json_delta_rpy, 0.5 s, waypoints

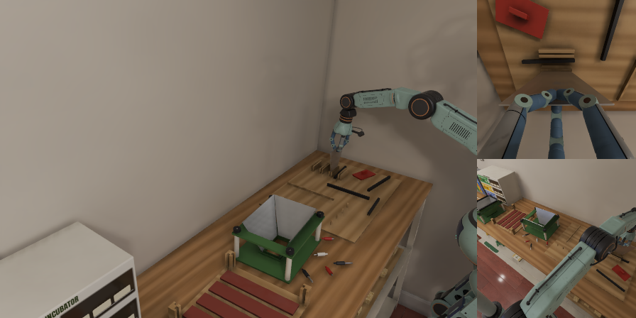R 690 -160 970, 11 0 -99, 50 87 5, 1, tips 0 -7 146, 6 3 146, -9 5 147. Base. Camera 64 1523 1739, 53 -73 -44, -80 -60 2

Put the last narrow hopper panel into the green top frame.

{"arm": {"position": {"x": 0.3, "y": 0.0, "z": 25.1}, "grip": 0.00, "thumb": {"thumb_x": 0.0, "thumb_y": 8.9, "thumb_z": -4.8}, "index": {"index_x": -13.4, "index_y": -7.5, "index_z": -8.7}, "middle": {"middle_x": 14.4, "middle_y": -8.5, "middle_z": -8.8}}}
